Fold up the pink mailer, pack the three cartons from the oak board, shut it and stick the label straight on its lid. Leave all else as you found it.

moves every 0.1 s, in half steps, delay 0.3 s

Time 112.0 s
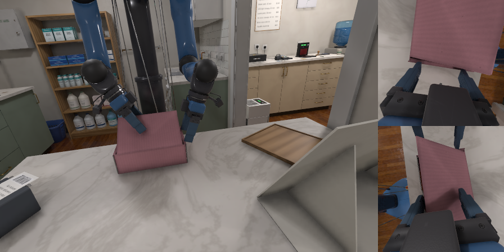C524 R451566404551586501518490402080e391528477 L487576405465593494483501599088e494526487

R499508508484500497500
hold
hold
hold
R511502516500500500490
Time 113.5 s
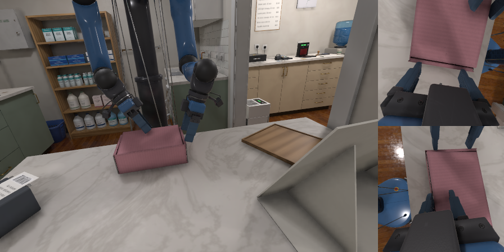C524 R452573413554583488517475405037e386531491 L487576405466594493483501598087e494525486

R486488500488500500500 L515464507487500494500
R476454500482502499500 L519432507481500495500
R468426497478502498500 L518424513480502497500
R442448474475514504500 L510450512
R414480443472526507500 L503482507496500499500
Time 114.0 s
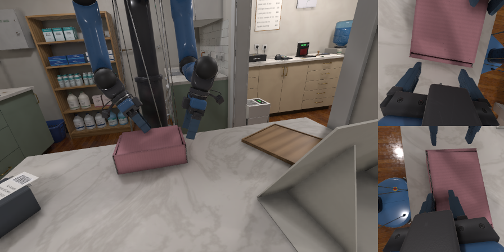C524 R451572413554583485517472406035e385531493 L489573405468594489482506598088e493527490

R400500420470534509500
R393508411467536513500 L501504496
R389514412467536513500
R389518416469536513500
R388520422469536513500
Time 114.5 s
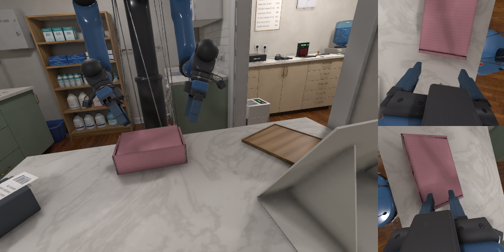C524 R432562402546578457503450413035e381531501 L492562408469593480483516597088e493528495

R387522424467536513500
R389524426469536513500
R392522429471534513500
R409518438474528512500
R431514454480522509500
